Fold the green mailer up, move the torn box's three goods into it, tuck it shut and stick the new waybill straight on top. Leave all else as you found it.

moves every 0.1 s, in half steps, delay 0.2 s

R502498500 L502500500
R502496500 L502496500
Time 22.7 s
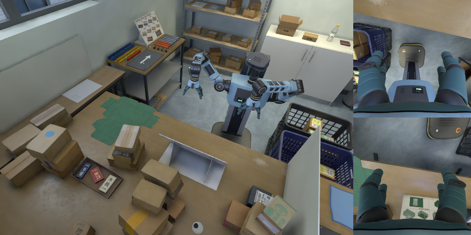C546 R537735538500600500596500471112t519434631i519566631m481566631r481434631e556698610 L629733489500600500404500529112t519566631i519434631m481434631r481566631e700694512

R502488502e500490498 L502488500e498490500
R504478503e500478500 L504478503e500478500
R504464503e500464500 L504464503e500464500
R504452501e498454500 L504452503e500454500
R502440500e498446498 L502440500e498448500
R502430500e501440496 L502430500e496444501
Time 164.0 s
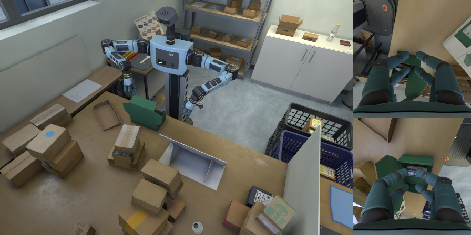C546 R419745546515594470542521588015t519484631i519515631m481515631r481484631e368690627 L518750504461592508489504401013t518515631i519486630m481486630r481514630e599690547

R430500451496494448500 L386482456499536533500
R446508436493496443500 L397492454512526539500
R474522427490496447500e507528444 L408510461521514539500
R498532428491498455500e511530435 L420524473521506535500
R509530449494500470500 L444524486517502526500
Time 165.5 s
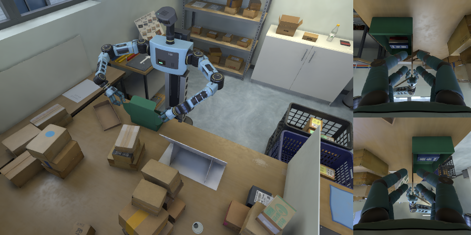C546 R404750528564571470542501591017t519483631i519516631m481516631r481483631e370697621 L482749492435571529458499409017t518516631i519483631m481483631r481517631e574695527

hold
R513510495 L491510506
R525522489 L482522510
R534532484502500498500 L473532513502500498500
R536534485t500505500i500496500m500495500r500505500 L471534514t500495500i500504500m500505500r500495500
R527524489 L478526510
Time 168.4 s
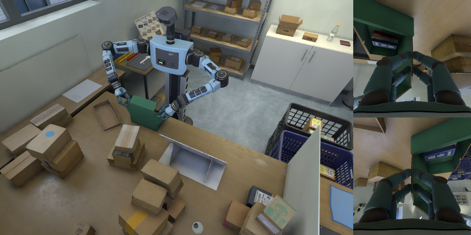C546 R413756529542572445580501560000t518494631i519507630m481508631r481495630e368696629 L478756499431572496505499400000t518506631i519493630m481492631r481506630e582694531

R538500512496582497500 L486500538499418504500
R538500506494584499500 L481500533497416505500
R536500501492584500500 L477500532493416507500
R539502500487584502500 L477502532490416510500
R540506504479582502500 L478506536485420515500
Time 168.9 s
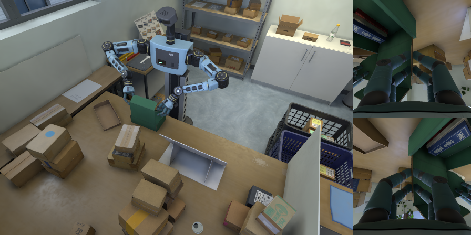C546 R419756532507572431599501511000t518494631i519507630m481507631r481494630e368697629 L477756505443572460556499417000t518506631i519493630m481493630r481506631e583696532

R541512508471578504500 L479512541478424520500e390572471
R541522519458568508500 L487520544468434526500e391578484
R539530526447554511500 L494530550457446532500
R536542536437534518500 L504540550446466536500
R528550541432518525500 L510550549435484538500
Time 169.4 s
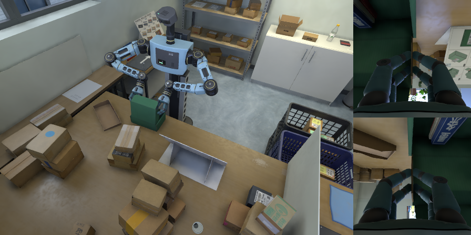C546 R426758534467558425592501460000t518494631i519507630m481507630r481494630e375709609 L474758512465558427590499456000t518506631i519493630m481493630r481506631e565709526

R522560541428504532500e556598505 L515560546430498535500e467596542
R518562540430494535500e553598529 L518564542428506532500e486600556
R516548534447492528500e540576535 L514550533446508524500e498578551
L509530524467506514500e501548535
R508510512486496507500
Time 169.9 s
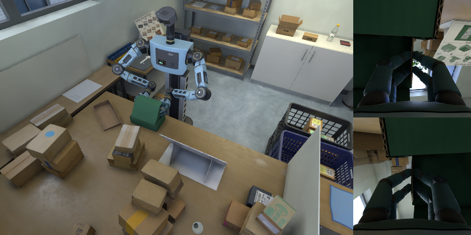C546 R429767540453512413588496452000t518494631i519507630m481507630r481494630e387728605 L476767519464512408593504464000t518506631i519493630m481493631r481506631e555727531

hold
Rt500514493i500480488m500480489
hold
Rt500516492i500477486m500477487r500523487 Lt500489494i500516491m500517491r500483491
Rt500522486i500469477m500469478r500531478 Lt500496498i500506497m500507497r500493497
Rt500523486i500468476m500468477r500532477 Lt500501500i500499500m500499500r500501500e507506506
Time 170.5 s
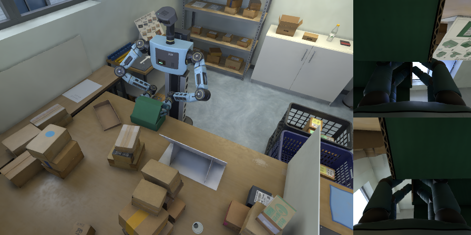C546 R430770542455502411589496455000t519494631i519507630m481507630r481494630e390734608 L477769521462501408592504462000t518506630i519493630m481493631r481506631e555733536

Rm500468477 Lt500503500i500497500m500497500r500503500
Lt500504500i500495500m500495500r500504500
Lt500516500i500484500m500484500r500516499
Lt500530499i500474501m500474500r500530498
Lt500534497i500474500m500474500r500528499
Lt500518499i500482500r500518500
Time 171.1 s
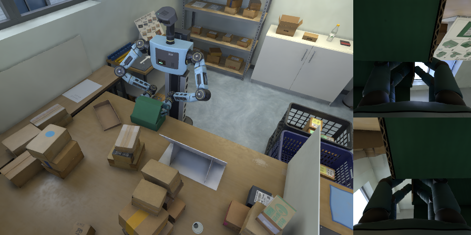C546 R431769542455502411589496455000t519494630i519507630m481506630r481494630e390734608 L477770521461501408592504462012t518515631i519486631m481486631r481513631e556734536

R502500502 Lt500504501
Lt500497502
Lt500497501
L503498507
L514498533e515516517
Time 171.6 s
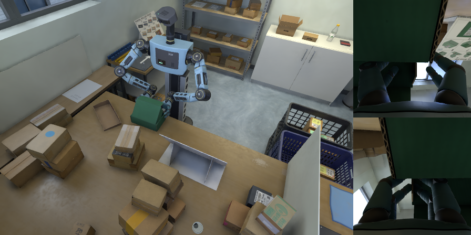C546 R431769542455502411589497455000t519494630i519507630m481507630r481494630e390734608 L477770521461501408592504462064t518542631i519461631m481461631r481540631e556734536

L528496565e533532537
L551490582500506498500e565532550
L570480578503512495500e598514551
L573476521512514482500e618468524
L569476453521514468500
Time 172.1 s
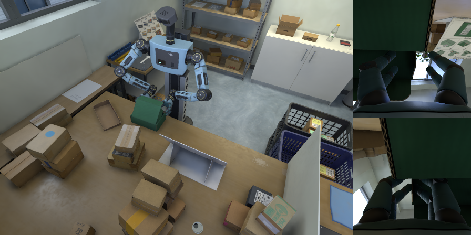C546 R431770542455502411589497455000t518494630i519507630m481507630r481494630e390734608 L481769529461502408592504461063t518540631i519460631m481461631r481540631e560737541

L557480391530510455500
L547484359536506446500
L538482357538508443500
L529476371540512443500
L511464415540526447500
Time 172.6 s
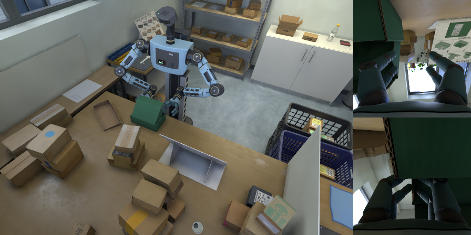C546 R431769542455502411589497455000t518494630i519507630m481507630r481494630e390734608 L493766519457525413588489453064t518540631i519460631m481460631r481540631e582724541

L496454460537540450500
L484444499536552456500
L476440519535558458500
L471438531537562461500
L466440534537564461500e481438474
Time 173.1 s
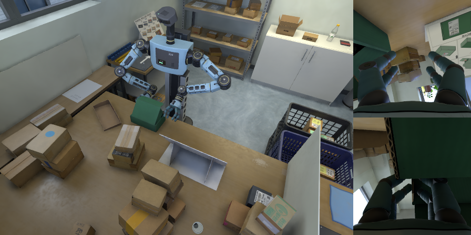C546 R431770542455502411589497455000t518494630i519507630m481507630r481494630e390734608 L495761503459561432569473433064t518540631i519460631m481460631r481540631e591705539

L464438537537564461500e464446464
L459438541535566458500e445450452
Re502500500 L449436551536566456500e418452442
L437438560534566456500
L420452571532564453500
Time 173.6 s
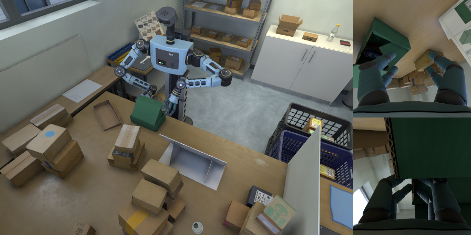C546 R431769542455502411589497455000t518494630i519507630m481507630r481494630e390734608 L489749509458585468527478406064t518540631i519460631m481460631r481540631e587693535

L407472577530564453500
Rt500522487i500468476r500532476 L389506581529564451500
L377536581526560452500e281500471
L377566571530548455500
Rt500518490i500473482m500473483r500527482 L389582553533534460500
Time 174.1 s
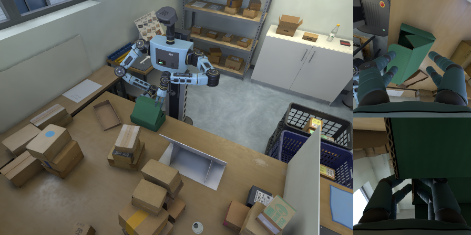C546 R431769542455502411589497455000t518494630i519507630m481507630r481494630e390734608 L474742523482598502479499402064t518540631i519460631m481460631r481540631e560686522

Rt500507497i500489495m500489495r500511495 L424570533526520471500
Rt500499500i500501500m500501500r500499500e502502509 L460544518
Rt500497500i500503500m500503500r500497500
Rt500496500i500505500m500504500r500495500
Rt500484500i500516500m500515500r500484500
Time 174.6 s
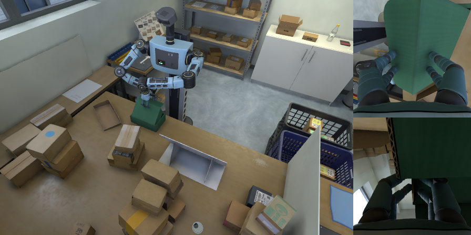C546 R430770543455502411589497455000t518493631i519508630m481508631r481494630e390734608 L454754533511597523459525412064t518540631i519460631m481460631r481540631e525692523

Rt500476500i500519501m500519500r500476500 Lr500499500
Rt500481499r500483500
Rt500493500r500491500
Rt500501500r500498500
R503498507m500501500
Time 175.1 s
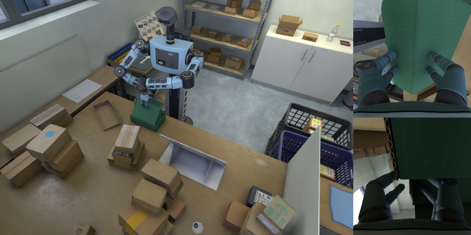C546 R431770542455502411589496455039t518470631i519525631m481526631r481473631e390734609 L454755533511597523459526412064t518540631i519460631m481460631r481540631e524692524

R516498532e505520527 Lt500499500
R529498565e509538557
R525492589508502502500e502538582
R505484595518506504500e489522596 Lt501499500
R451480559538512502500e461486600
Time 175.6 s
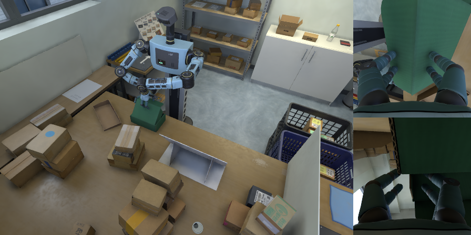C546 R433770546455502411589496455041t518471631i519528631m481529631r481471631e390737613 L454755533511597523459526412064t518540631i519460631m481460631r481540631e524692524

R397478516557516500500e436444583
R357478479570518498500 Lt500499500
R347478460574516497500
R368476446570504496500
R400474432565486493500
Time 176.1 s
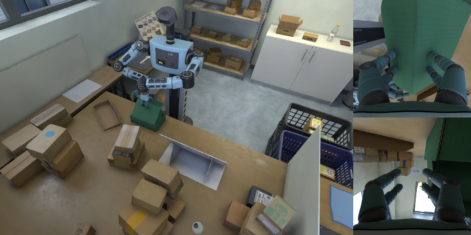C546 R421767556448526419585511449041t518471631i519528631m481529631r481471631e382733630 L454755534511597523459525412063t519540631i519460631m481460631r481540631e524692524

R440474414557466489500
R473472401549448488500 Lt499499500r500499501
R502474392544436487500
R518476391540428486500
R534482395535424487500
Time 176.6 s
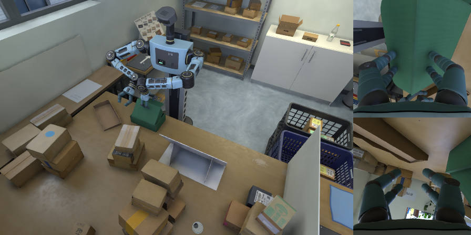C546 R401764541458561433591528468041t518471631i519528631m481529631r481471631e372715632 L454755533511597523459525412063t519540631i519460631m481460631r481540631e524692524

R547488401533422490500
R560496408530422494500e515480409 Lt500500501
R569502412527420497500e525486399 Lr500500499
R573506415527420497500
R576510418527418499500
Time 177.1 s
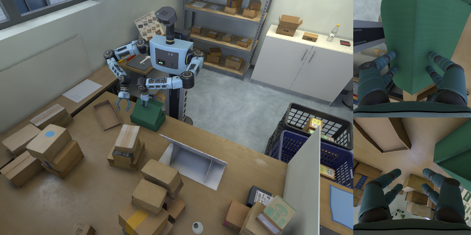C546 R408762521496580440595522523041t518471631i519528631m481529631r481471631e372709619 L454755533511597523459525412063t518539631i519460631m481460631r481540632e524692524

R578520426529418500500
R580534439528420502500 Lt501500500
R580550457528426504500
R577564475524434505500 Lt500500499
R560570494517454506500
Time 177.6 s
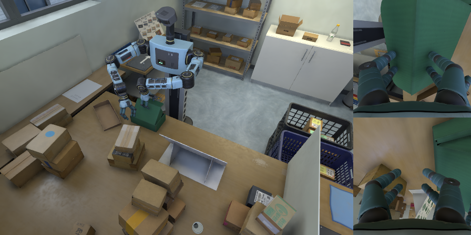C546 R422765505524590463567512573041t518471631i519528631m481529631r481471631e382709596 L454755533511597523459525412063t518540632i519460631m481460631r481540631e524692524

R544568507 Lt500501499
R524550511
hold
hold
Ri500504500 Lt500500501
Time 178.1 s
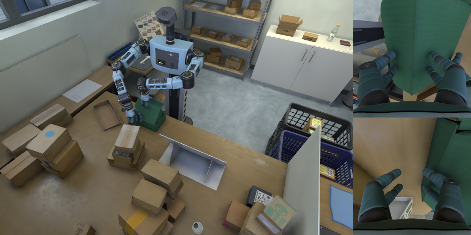C546 R433778503530594483542503591041t518471631i519528631m481529631r481471631e395713585 L454755533511597523459525412064t519540630i519460631m481460631r481540631e524692524

Ri500506501 Lt500499501
hold
Ri500507501
Ri500508501 L504506501491504506500
Ri500509501 L505516497477508512500m500501500
L503526495471508514500
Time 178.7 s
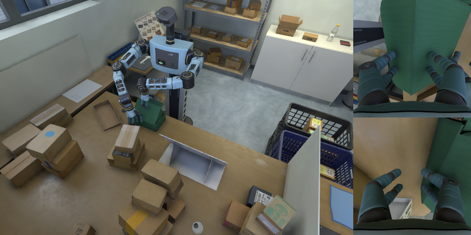C546 R434779503530594483542503591038t518471631i519525630m481529631r481471631e395714584 L454755533511597523459526412064t519540631i519460631m481460631r481540631e524692524

Ri500507501 L501532494469504514500
L499536494472502515500i500501500m500502500
L499540494475502513500
L499542494477500512500
L499542494477500512500i500502500
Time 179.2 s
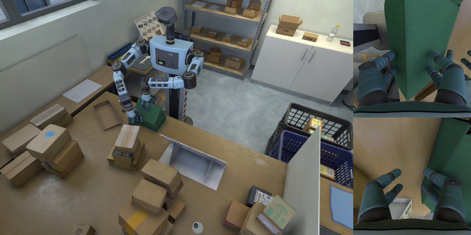C546 R434779503530594483542503591043t518471631i519530631m481529631r481471631e395714585 L454760532503600506455507411064t519540631i519459631m481459631r481540631e527692523

L500538498477500512500m500503500
Ri500504501 L502536502479500512500e500502500
L505532507479500512500i500503500m500504500
L508530512477500512500t500504500i500499501m500500501r500505501
L510524518482500510500t500505500i500498500
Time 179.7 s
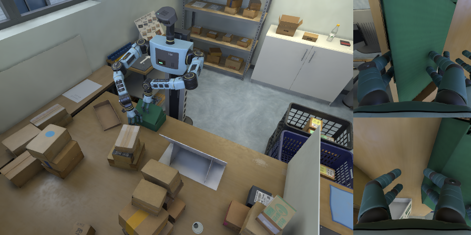C546 R434779503530594483542503591043t518471631i519530631m481529631r481471631e395714585 L454767531495599491455489411065t519540631i519459631m481458631r481540631e529693522

Ri500504500 L513518527t500505499m500500501r500505500
L515512528502500498500i500499500r500503500
Ri500503500 L513510525516500491500
L512510523525500487500t500495501i500505500m500504500r500494501
Ri500501500 L510512518532500484500t500490501i500509500m500508500r500486501
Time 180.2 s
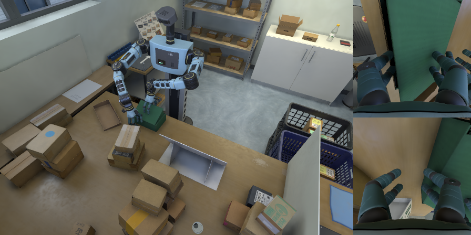C546 R434779503530594483542503591044t518471631i519531631m481529631r481471631e395714585 L455772534490597480456478413076t519548630i519456631m481455632r481548631e530693522

Ri500498500 L507516516532500484500t500490501i500509500
Ri500497500 L506520511529500486500t500491500i500510499m500509499r500487500
L504520509521500488500t500491500i500511499m500511499r500486500
L505520507t500490500i500513499m500512499r500484500
Lt500489500i500514499m500513499r500482500
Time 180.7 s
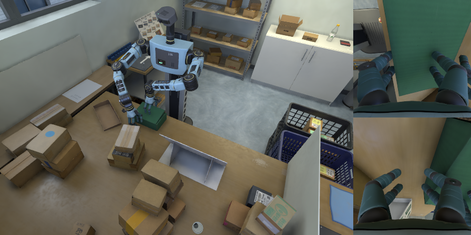C546 R434780503529594483542504591044t518471631i519531632m481529631r481471631e395714585 L457773537498600497455496411073t519546631i519457631m481457632r481548631e529696523

Lt500490500i500512499m500511499r500484499
Lt500506500i500489500m500490500r500505500
L503504505504500499500i500486501r500508501
Lt500509501r500509501
Lt500505500r500509500
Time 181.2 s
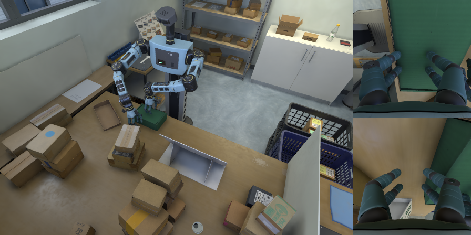C546 R434780503530594483542504591043t518471631i519530632m481529631r481471631e395714585 L457776537501600501455502411051t519536631i519469630m481468631r481537631e528698523

R498496502t500504500i500494499m500495500r500504500 L500498498t500503500i500496500m500496500r500511500
R484460509500502500500t500505500 L501458494t500507500i500494500m500494500r500514499
R463418519500508500500t500505500i500494500m500495500r500505500 L504406489500500498500r500513499e516452493
R438404542502512502500t500505500i500495500m500495500r500505500 L513364478498500502500t500503500r500504500
R419416565505514505500t500504500i500496500m500496500r500504500 L527352469496500501500r500497500
